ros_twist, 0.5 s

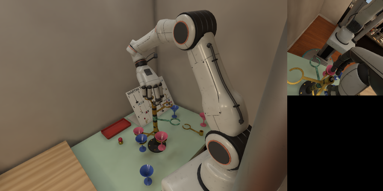R 517 -19 359, 5 0 -100, -100 6 -5, 42, tips 22 35 176, 33 98 178, 9 98 178, -14 57 94, -30 55 84. Base. Camera -106 367 790, 78 -41 -48, -51 -86 -9

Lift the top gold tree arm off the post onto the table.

twist: {linear: {x: 0.002, y: -0.001, z: -0.042}, angular: {x: -0.01, y: -0.01, z: -0.01}}
gripper: {position: 0.043}
thumb: {thumb_x: 0.000, thumb_y: 0.000, thumb_z: 0.000}
index: {index_x: 0.000, index_y: 0.000, index_z: 0.000}
middle: {middle_x: 0.000, middle_y: 0.000, middle_z: 0.000}
ring: {ring_x: 0.000, ring_y: 0.000, ring_z: 0.000}
little: {little_x: 0.000, little_y: 0.000, little_z: 0.000}
cmd_vel: {linear: {x: 0.000, y: 0.000}, angular: {z: 0.000}}
